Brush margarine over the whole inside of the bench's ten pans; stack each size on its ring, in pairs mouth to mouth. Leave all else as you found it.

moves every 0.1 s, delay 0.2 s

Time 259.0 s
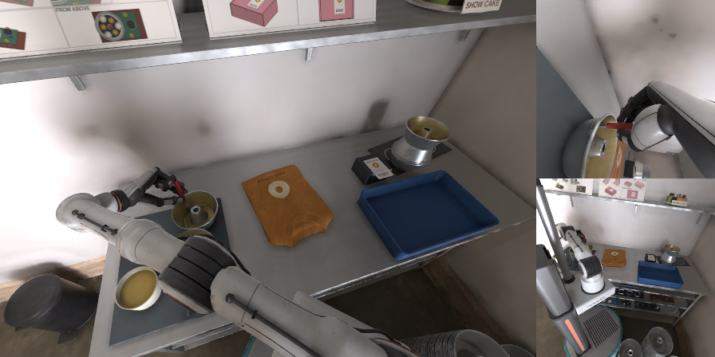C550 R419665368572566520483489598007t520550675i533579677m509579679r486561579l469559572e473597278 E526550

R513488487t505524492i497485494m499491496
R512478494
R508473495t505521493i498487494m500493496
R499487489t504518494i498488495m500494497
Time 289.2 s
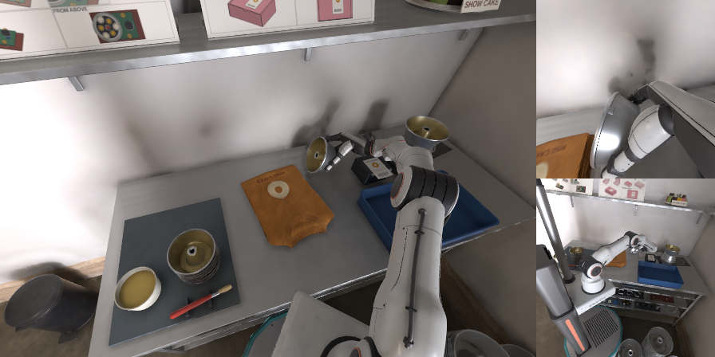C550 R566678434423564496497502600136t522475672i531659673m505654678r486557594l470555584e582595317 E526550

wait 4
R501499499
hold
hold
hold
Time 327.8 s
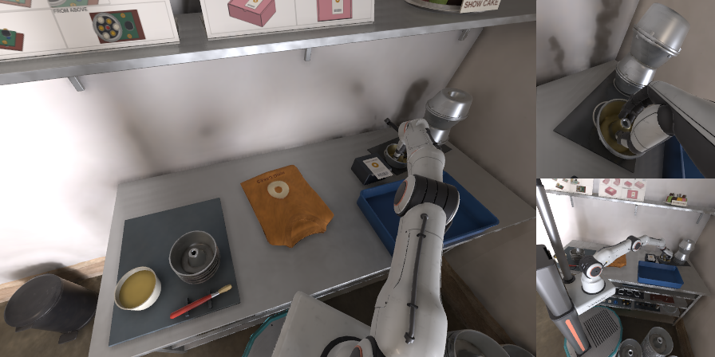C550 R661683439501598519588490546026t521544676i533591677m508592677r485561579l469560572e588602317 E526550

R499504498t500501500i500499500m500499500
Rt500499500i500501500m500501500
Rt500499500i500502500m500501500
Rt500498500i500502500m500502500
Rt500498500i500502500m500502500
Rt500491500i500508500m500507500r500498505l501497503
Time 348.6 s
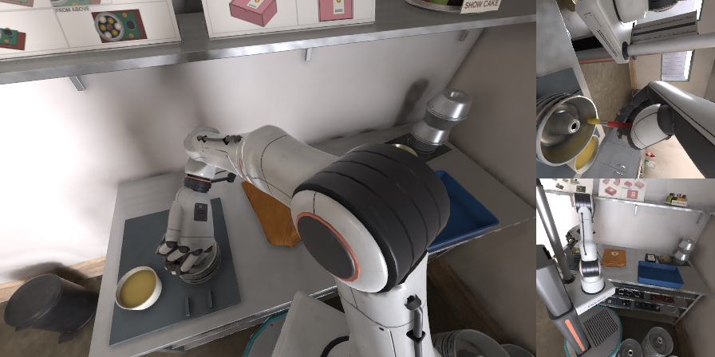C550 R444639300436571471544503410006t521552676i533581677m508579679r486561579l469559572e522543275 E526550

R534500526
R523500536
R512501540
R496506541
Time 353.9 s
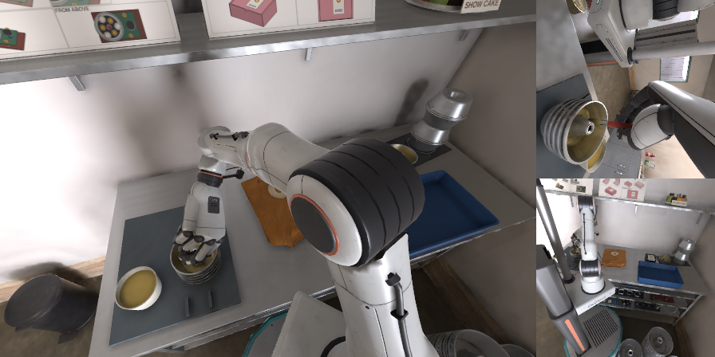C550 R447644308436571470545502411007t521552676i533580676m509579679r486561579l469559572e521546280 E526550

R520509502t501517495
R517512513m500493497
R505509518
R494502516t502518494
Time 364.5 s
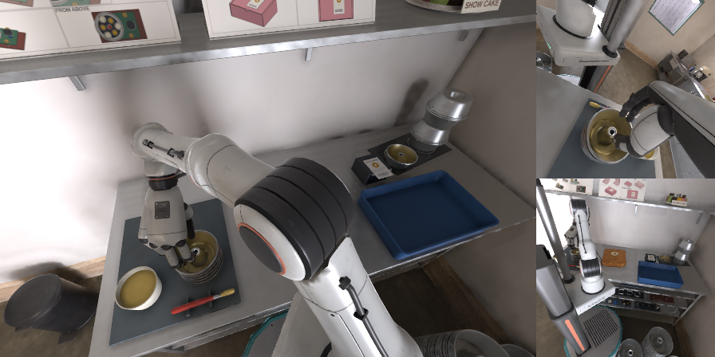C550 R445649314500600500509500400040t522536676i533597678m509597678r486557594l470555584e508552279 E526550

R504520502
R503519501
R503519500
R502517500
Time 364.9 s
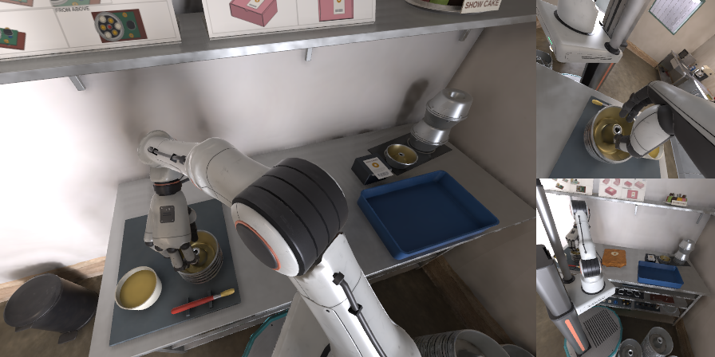C550 R446656315500600500509500400040t522536676i533597678m509597678r486557594l470555584e507553280 E526550

R501515499
R501513499
R501508499
hold
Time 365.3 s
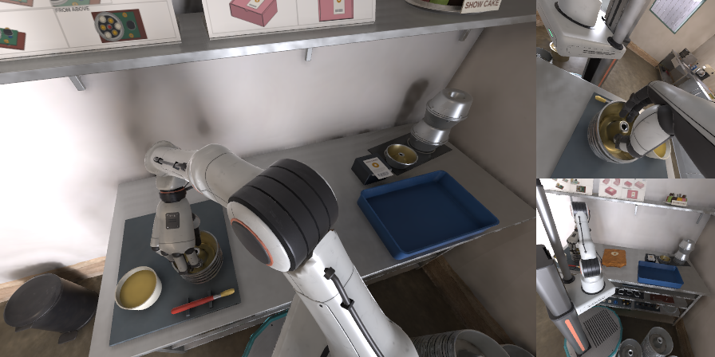C550 R446663315500600500509500400040t522536676i533597678m509597678r486557594l470555584e505555282 E526550

hold
hold
Rt499503500i500496500m500496500
hold
Rt500503500i500496500m500496500
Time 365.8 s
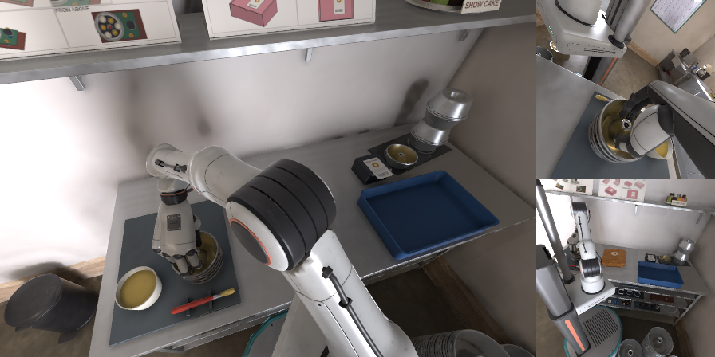C550 R446665315500600500509500400040t522536676i533597678m509597678r486557594l470555584e505556283 E526550

Rt500503500i500496500m501500500
Ri500496500m500501500
Rt500503500i500495500
Rt500499500i501500500m500499500
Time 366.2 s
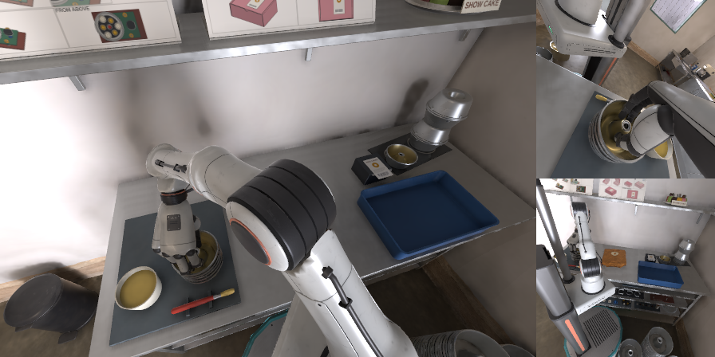C550 R446665315500600500509500400032t521540676i533592678m509594678r486557594l470555584e505556283 E526550

Rt501508499i499497499m500495499r500501498l500500499
Rt501516496i499493497m500492497r500500496l500500496
Rt502521494i498490497m499490496r500500496l501500496
Rt502518494r500500496l501501496
Rt501517495m500489497r500500496l501501496
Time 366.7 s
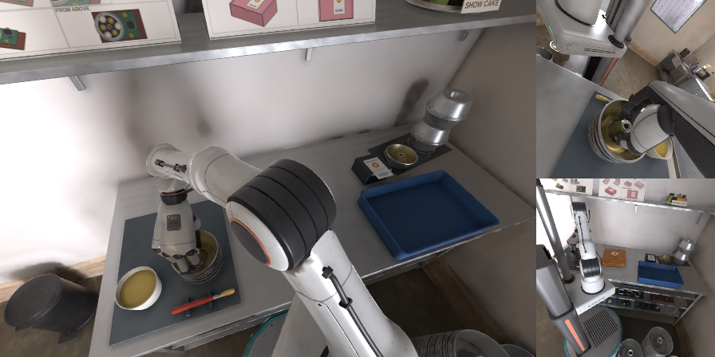C550 R446665315500600500509500400029t522541676i534590678m509593678r486557593l470555584e505556283 E526550

R501492500i499493498r500500496
R501479500r500501496l500501497
R500468500t500518495m499488496r499501496l500501497
R500464502501502501500t500519494i499493498r499501496l500501497
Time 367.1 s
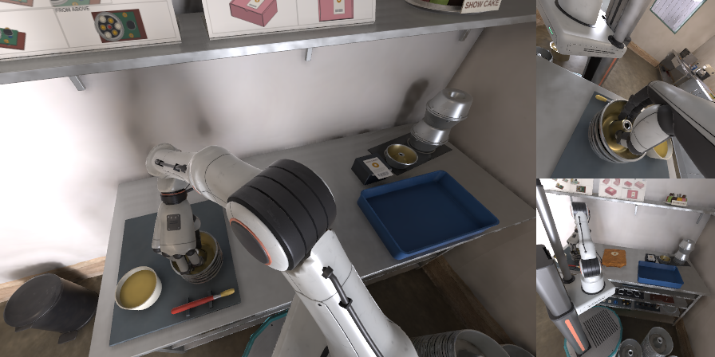C550 R446664315500600500510500400023t522545675i533586677m509592678r486557586l470556578e505555282 E526550

R500468509502507503500t501522493i499492498m499486494l500501497
R501475519504514506500t501525492i499491498m500484494r500502498l500501498
R500483527505519510500t501526491i498491497m500484493r500502498l500501498
R499488534507523513500t501527491i498490497m500483493l500501499
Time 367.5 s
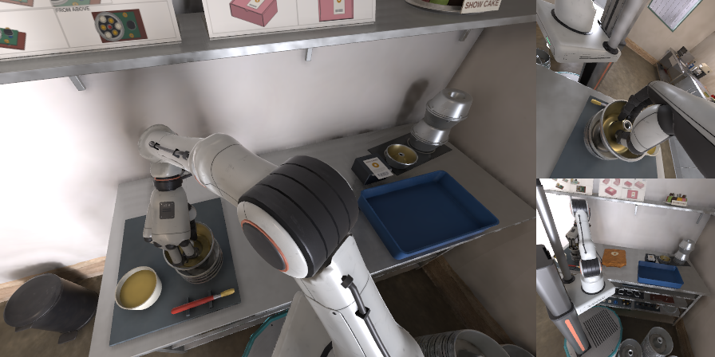C550 R446650317497600502505502400022t522545675i533585677m508592678r486558582l469558574e510551279 E526550

R497492537508525514500r499502499
R495497538508524515500
R492503539509524515500
R490509539509525515500
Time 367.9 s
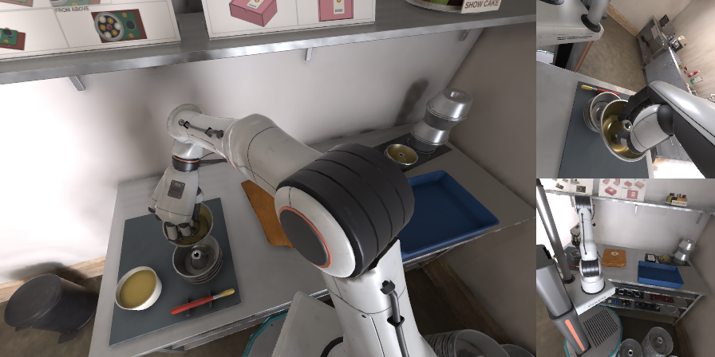C550 R444645331484598514471509405021t522546676i533584677m509592678r486560580l469559572e519545278 E526550

R489514538510524513500
R489519538511524511500
R491522537511524509500
R493523537511524507500t500527491m499482493r500501499
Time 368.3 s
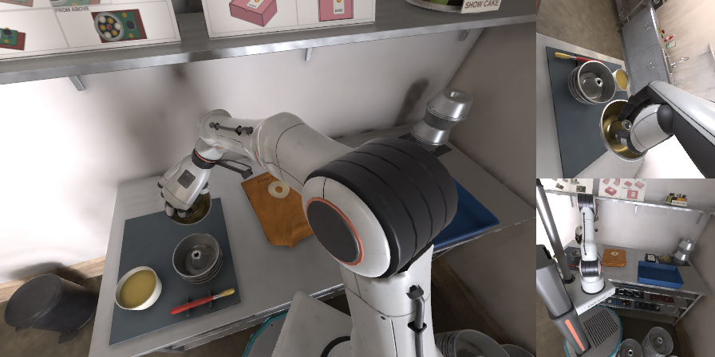C550 R439648349473590534437510423021t522546676i533584677m509592678r485561580l469559572e525543277 E526550

R495523536511524504500
R495521535511524501500
R496517534511524500500
R496513534512524499500
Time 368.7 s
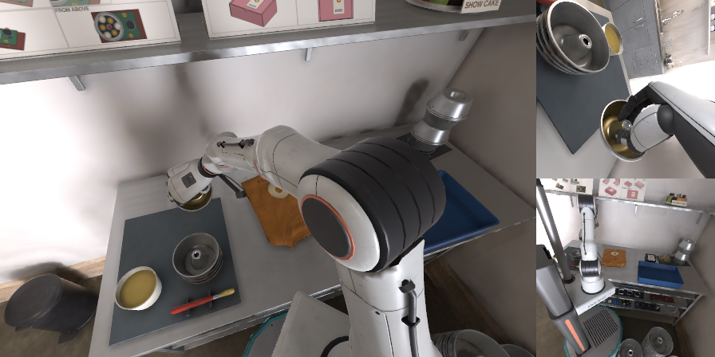C550 R435658367481582554413512452021t522546676i533584677m508591678r486561579l469559572e523544279 E526550

R496508534512524498500
R494503532513524499500
R493499531513523499500
R492496529513523498500
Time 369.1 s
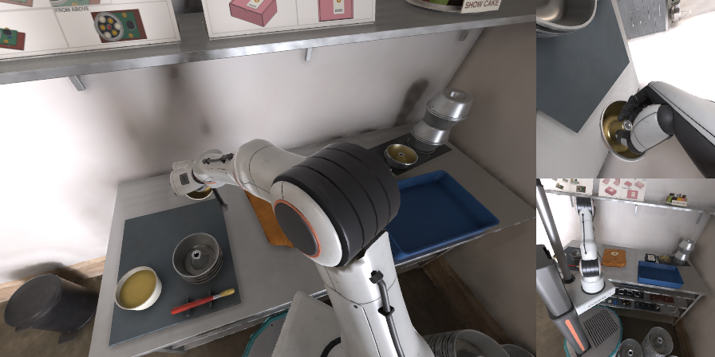C550 R435663382502574567403517484021t522546676i533584677m508591678r486561579l469559572e516548281 E526550

R493497527513523497500t499527490i499491497
R496500523513522496500
R502506518513522495500
R506512512512522494500
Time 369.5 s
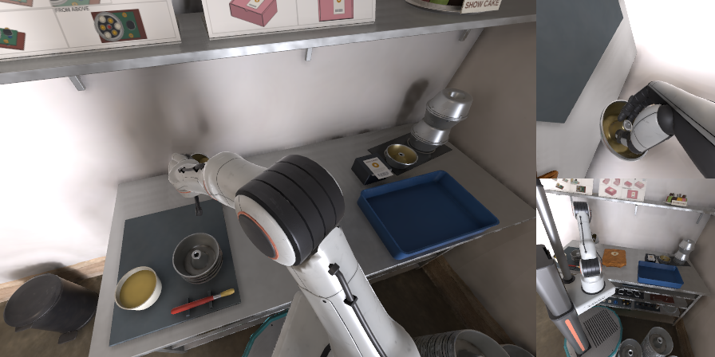C550 R435663396529562573404519522021t522546676i533584677m508591678r486561579l469559572e506556284 E526550

R511518506510521492500
R513522499507519491500
R513522494505516492500
R511517492503511494500
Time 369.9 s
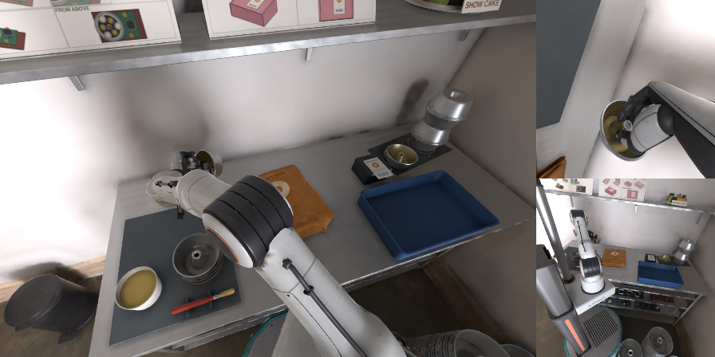C550 R439667404560546565422520559020t522546676i534583677m508592678r486561579l469559572e493570288 E526550

R507511493501507496500
R503505495
R501501498
hold
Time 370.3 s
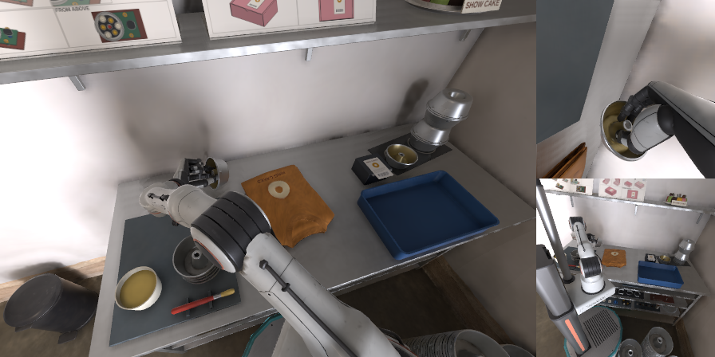C550 R445674401575538554436524573020t522546676i534583677m508592678r486561579l469559572e487582290 E526550

Rt499526491i498493498m500481492
hold
hold
R501501498500498501500
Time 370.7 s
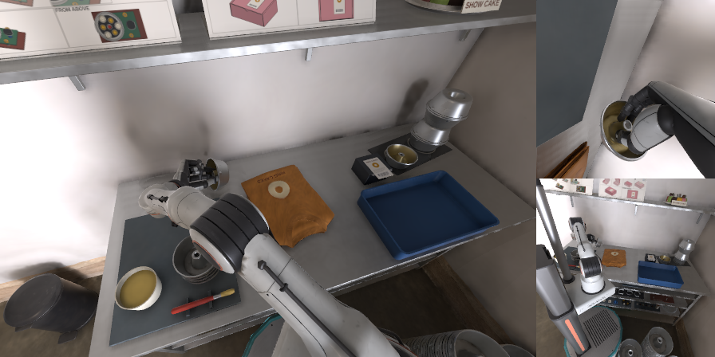C550 R445675401576537554436524573020t522546676i534583677m508592678r486561579l469559572e486582290 E526550

R501504497500496503500
R502506496500495505500
R501507496499495505500
R501507497499496504500
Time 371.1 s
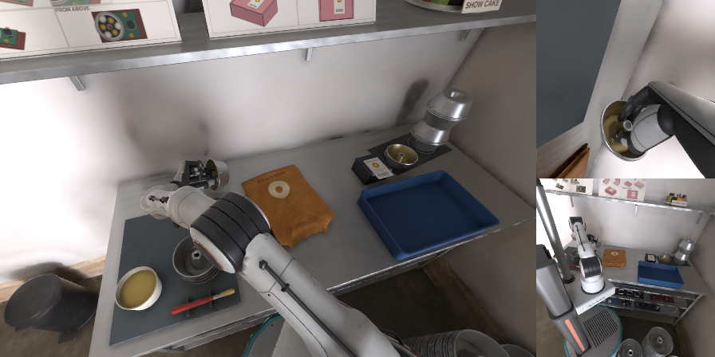C550 R444676400573538556434523571020t521546676i534583677m509592678r486561579l469559572e487580289 E526550

R501507498
R501506499
R501506499
hold
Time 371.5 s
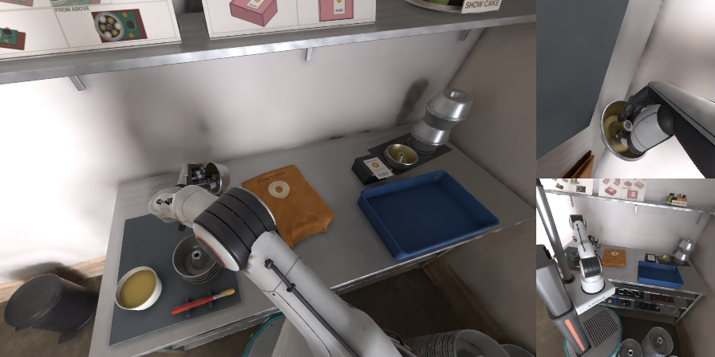C550 R444679399568543560429520567020t521546676i534583677m509592678r486561579l469559572e489578289 E526550

R501501499
hold
hold
Rt501520493i499495498m499485493
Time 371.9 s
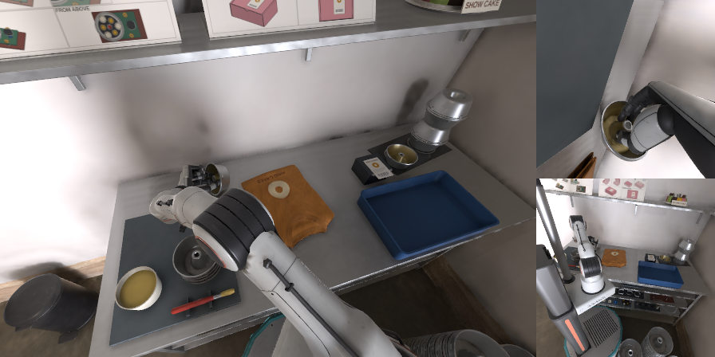C550 R444681399568543560429520567020t520546676i533583677m509592678r486561579l469559572e488579290 E526550

Rt500507498i500498499m500495498
Rt500499500i500501500m500501500
Rt500499500i500502500
Rt500499500i500502500m500502500
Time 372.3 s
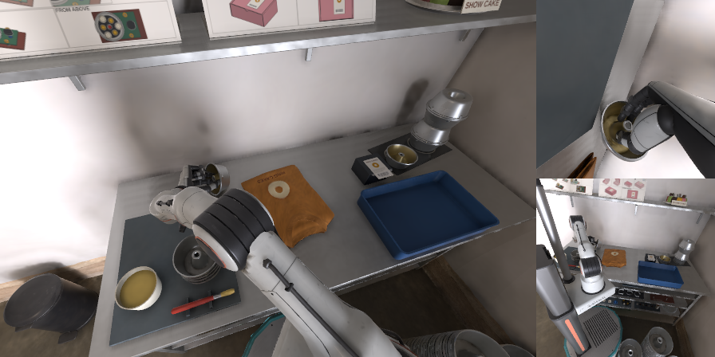C550 R444681399568543560429520567021t520545676i533583677m508592678r486561579l469559572e488579290 E526550

Rt500498500i500503500m500502500
Rt501495500i500508501m500505500r500499502l500499502
Rt501489501i500514501m500510500
Ri500512501m500507500r500497508l501497507
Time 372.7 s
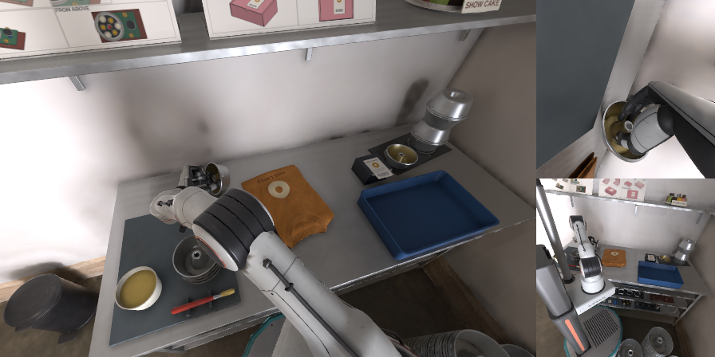C550 R444682399568543559429520567026t520543676i534585677m509595678r486561579l469559572e488579290 E526550

Ri500508500r500498505l501499504
Ri500503500m500498500r500496506l501498507
Rr500497505l501499506
hold
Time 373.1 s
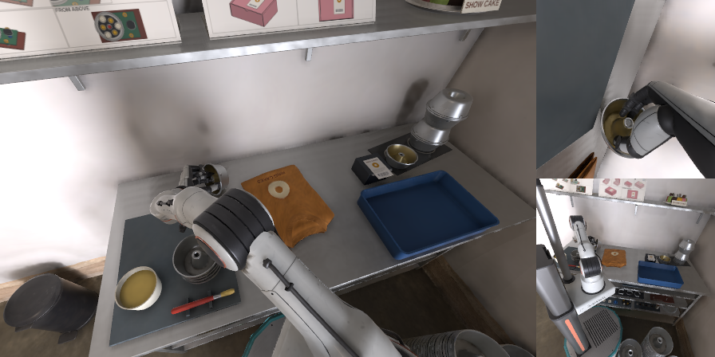C550 R444682399568543559429520567048t521532677i534600678m509603678r486558586l469557578e488579290 E526550

R501499499r500500503
R499498498r500501502l501500501
R490493492
R481486484r500501502
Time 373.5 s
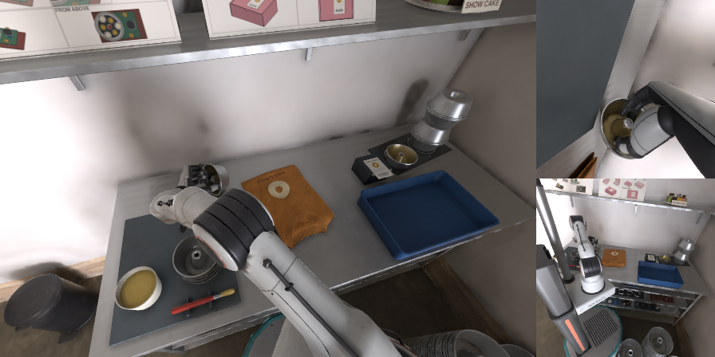C550 R444682399568543559429520567048t521532677i534600678m509601678r486555591l469556584e488579290 E526550

R474482479
R474482480r500501501
R484488488
R496495496
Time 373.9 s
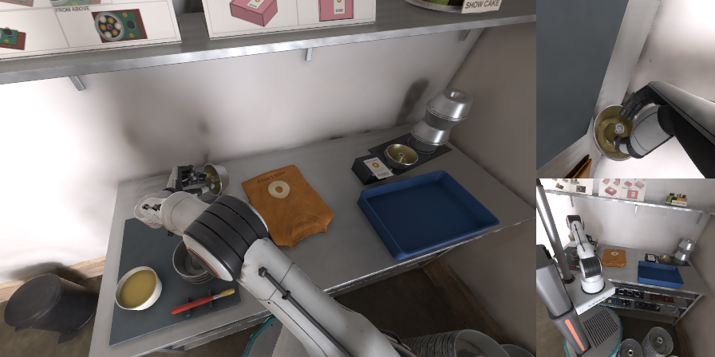C550 R435676393568543560428520567048t521532677i534600678m509601678r486556594l470556584e486578286 E526550

hold
hold
R499501502498500506500t501498500i500503501m500502500
R496502505495500512500t501492500i500508501m500508500
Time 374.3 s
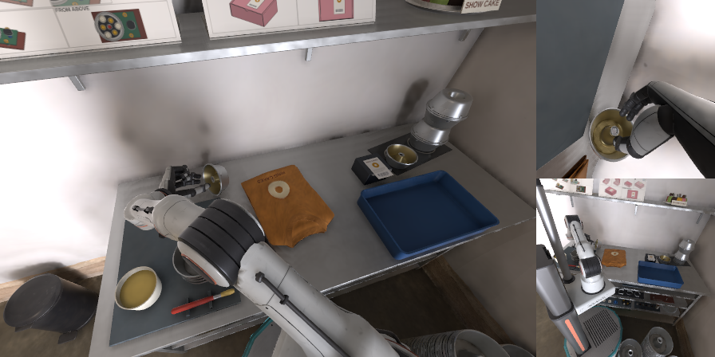C550 R432674391568543559429520567048t521532677i534600678m509601678r486557594l470556584e485578284 E526550

R495501508492501518500t500487500i500513500m500513500
R493499508491501522500t500484500i500516500m500516500
R493494509490502526500t500483500i500517500m500517500
R495490508490503528500t500482500i500517500m500517500
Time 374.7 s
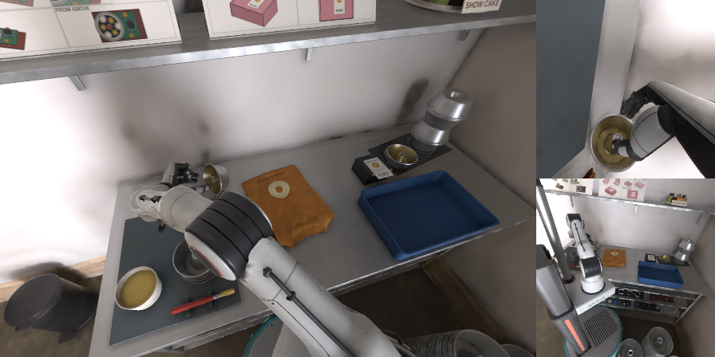C550 R430676393558560555426511567068t521522677i534611678m509612678r486557594l470556584e488575285 E526550

R500484508490505529500t500482499i500517499m500517499
R506480506490507528500t500483499i500516499m500517499
R514477506490508528500t500486500i500513500m500514500
R522477505490509527500i500507500m500508500
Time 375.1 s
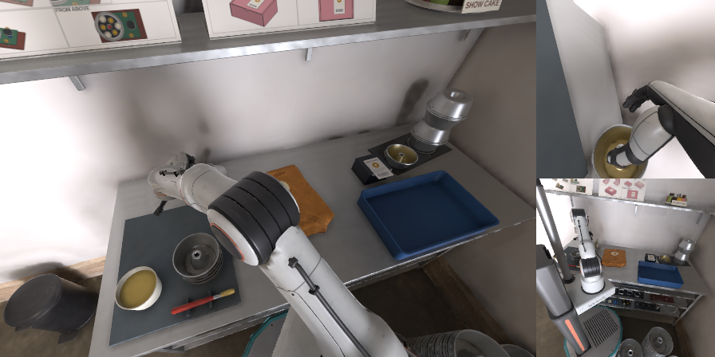C550 R427673396531585542430491571114t521499677i534634678m509634678r486557594l470556584e497567287 E526550

R532478505489511526500i500502500
R537481504489511524500
R534488503490509520500
R528495501491507515500
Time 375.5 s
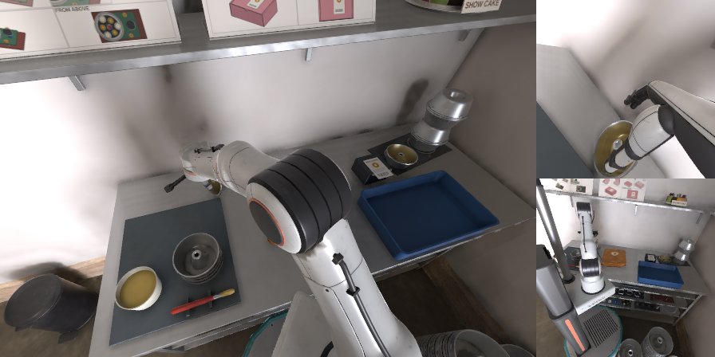C550 R435664397500597526447478582135t521488676i534644678m509645678r486557594l470556584e510556287 E526550

R525499501492507513500
R525500502493506513500
R523502502492504512500
R521506502491503513500
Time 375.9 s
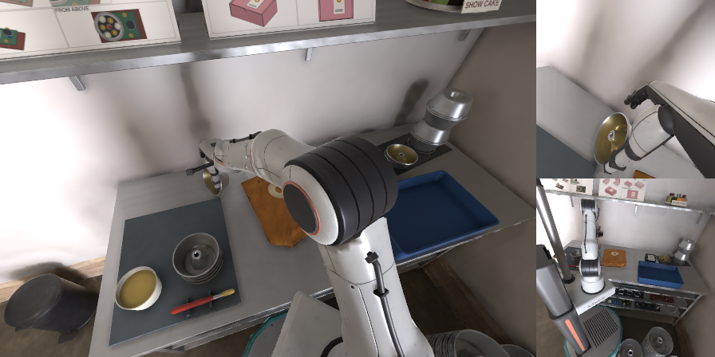C550 R446661398478596515462477590136t521488676i534645678m509645678r486557594l470556584e520550287 E526550

R519508503490503513500
R519511508489502516500
R519514514487500520500
R518519518487497522500
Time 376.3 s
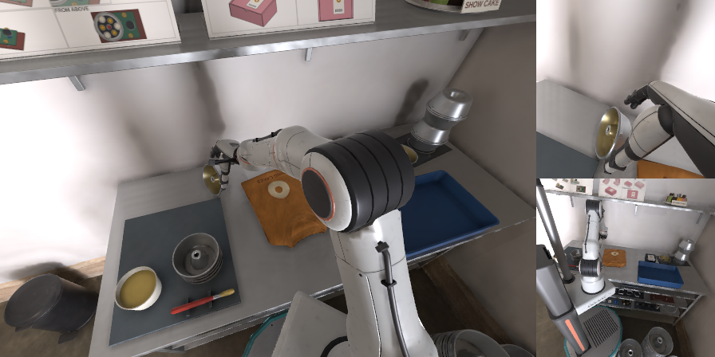C550 R453664399460591504471483594136t521488676i534645678m509645678r486557594l470556584e526551290 E526550

R514519519489495522500
R514518518491493522500
R515515517494490521500
R517509515497489518500
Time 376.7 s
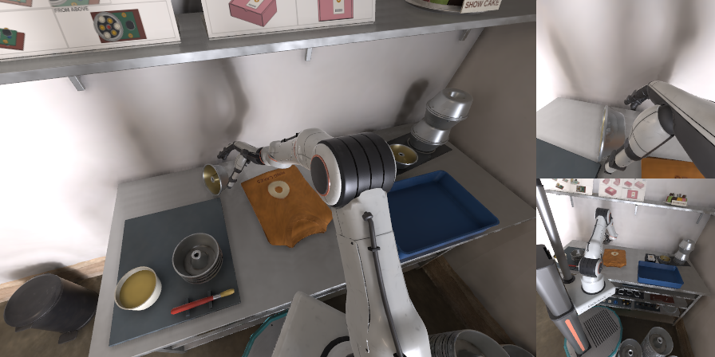C550 R458671406434574485469491595136t521488676i534645678m509645678r486557594l470556584e532562305 E526550

R518500513500489514500
R515490510502492509500
R511483508503495504500
R505484504503498501500
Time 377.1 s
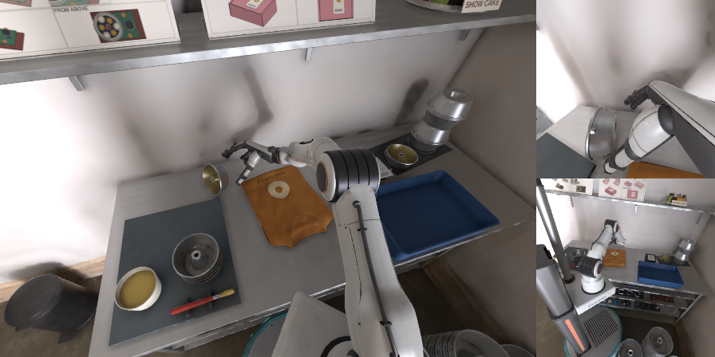C550 R465673411423556470456486589136t521488676i534645678m509645678r486557594l470556584e540582319 E526550

hold
hold
hold
hold
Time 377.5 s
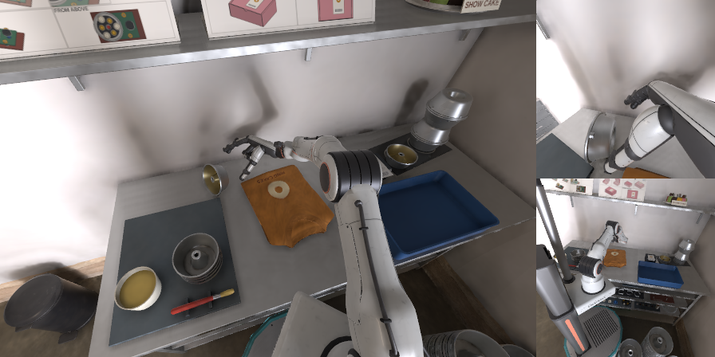C550 R467668413423556470453483587136t521488676i534645678m509645678r486557594l470556584e542584320 E526550

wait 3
R492505497500497500500
R483512495500494500500
R477517494500493500500
R476517493501493500500
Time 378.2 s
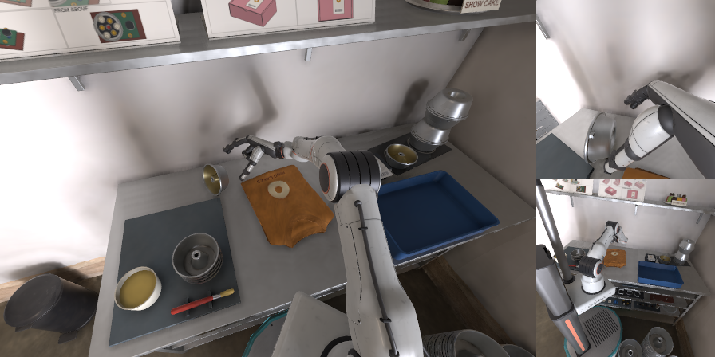C550 R467668413423556469453483587136t521488676i534645678m509645678r486557594l470556584e541586321 E526550

R479513491501495500500
R483509490
R486506489500500501500
R487505489
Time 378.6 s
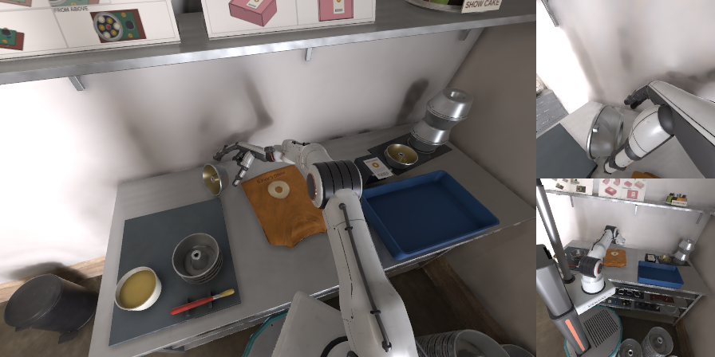C550 R456677410427556461443483581136t521488676i534645678m509645678r486557594l470556584e537595324 E526550

R486504489500500500500
R488503490
R494502493
hold
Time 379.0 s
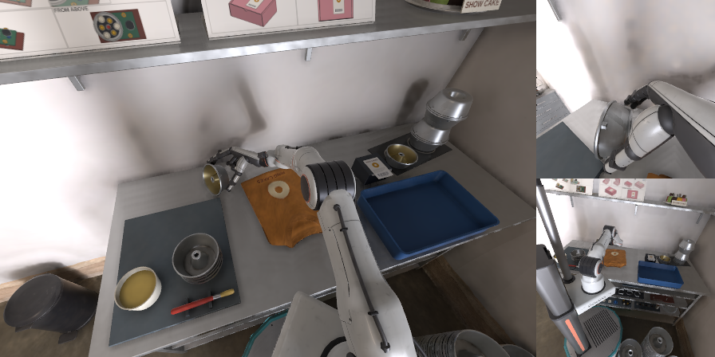C550 R450679406427555460443483580136t521488676i534645678m509645678r486557594l470556584e533595323 E526550

R500498499
hold
hold
R499500499
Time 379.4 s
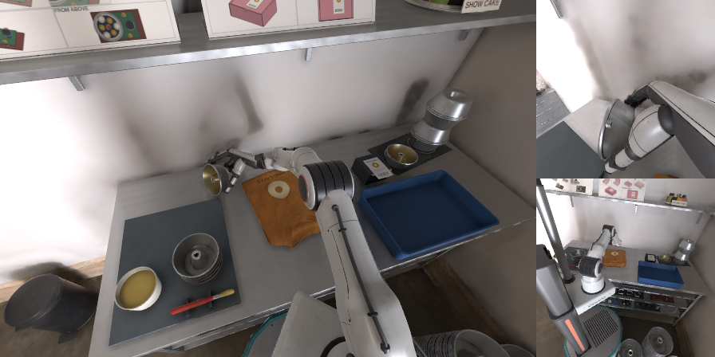C550 R448680404427556461443483581136t521488676i534645678m509645678r486557594l470556584e532594323 E526550

R497501499
hold
hold
hold
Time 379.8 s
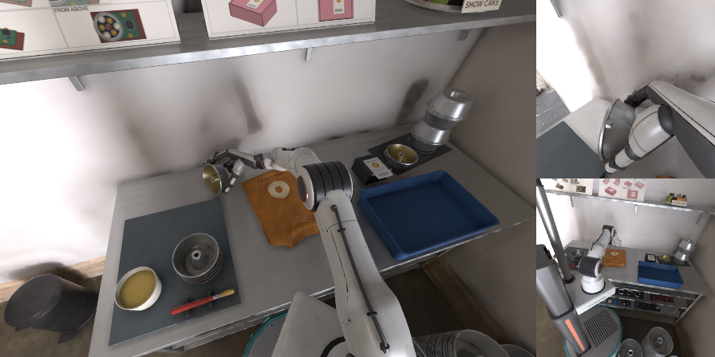C550 R447681404427556460443483580136t521488676i534645678m509645678r486557594l470556584e532595323 E526550

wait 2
Rt500506500i500495500m500495500
hold
Rt500505500i500496500m500495500
Rt500505500i500496500m500495500
Rt500506500i500496500m500495500
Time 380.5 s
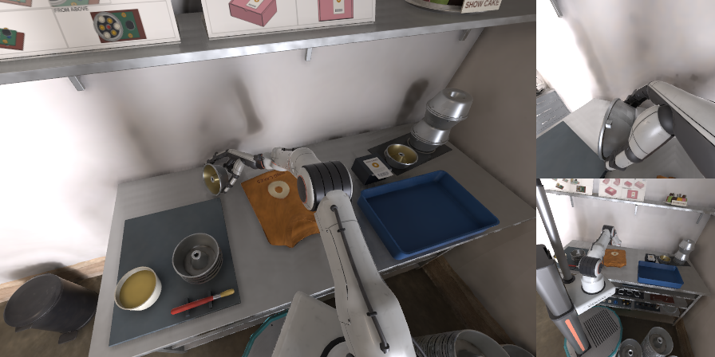C550 R447681404427556460443483581126t521493677i534640678m509641678r486557594l470556584e532595323 E526550

Rt500506500i500496500m500495500
Rt500500501i500501500m500495500
Rt500499500m500495500
Rm500495500
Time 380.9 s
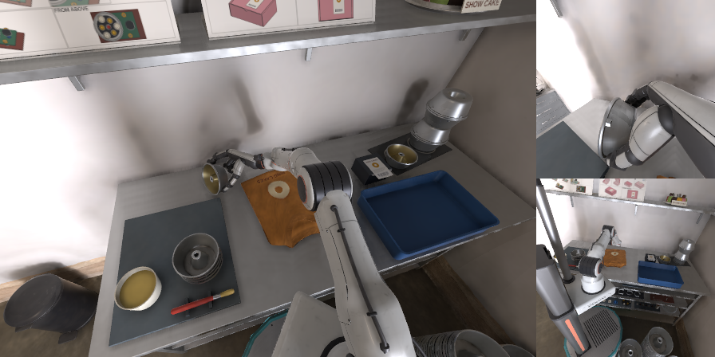C550 R447681404427556460443483581117t521498676i534637678m509635678r486557594l470556584e532595323 E526550

Rt500499500m500495500
Rm500495500
Rt500508501i500497500m500498500
Rt501521501i499491501m500493499r500501496l500500497
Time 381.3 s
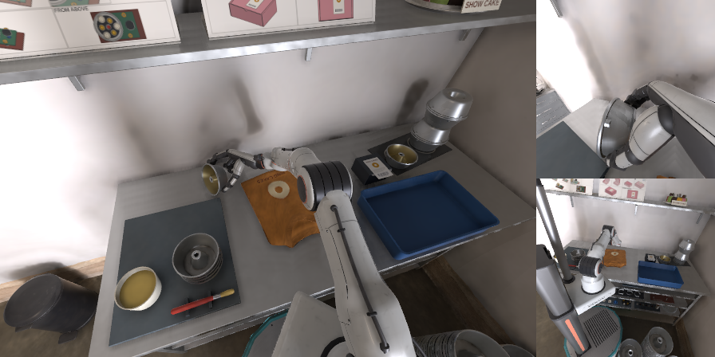C550 R447681404427556460443483581116t521496676i534638678m509630678r486557594l470556584e532595323 E526550

Rt501532501i499486502m500487499r500500496l501500496
Rt501531500i499485502m500484498r500500496l501501496
Rt501532499i499483501m500482498r500500496l501501496
Rr500500496
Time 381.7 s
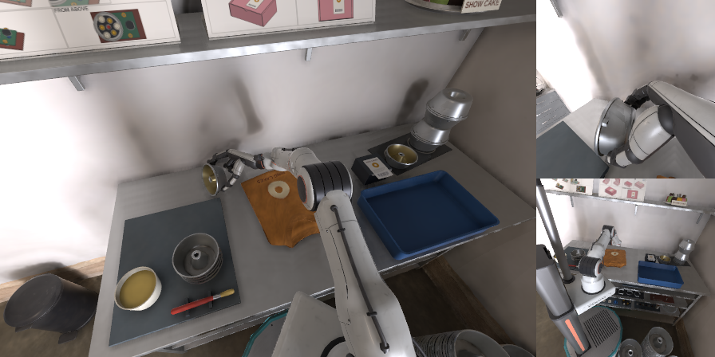C550 R447681404427556460443483580110t522501677i534636678m509628678r486557591l470556582e532595323 E526550

Ri499484501r500501496l500501497
Rr500501496l500501497
hold
Rr499501496l500501497
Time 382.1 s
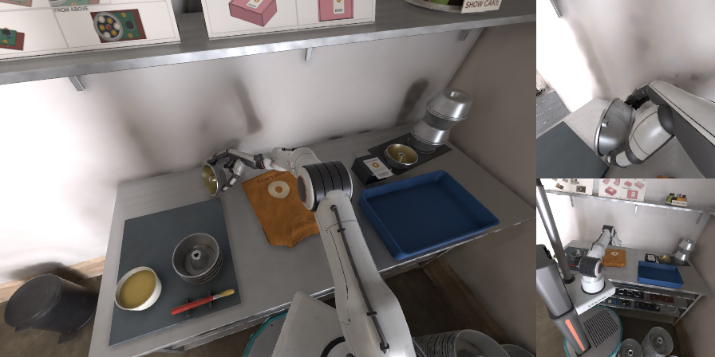C550 R447681404427555460443483581108t521502677i534634678m509627678r486557586l470557577e532595323 E526550

hold
hold
Rr500502498l500501498
hold
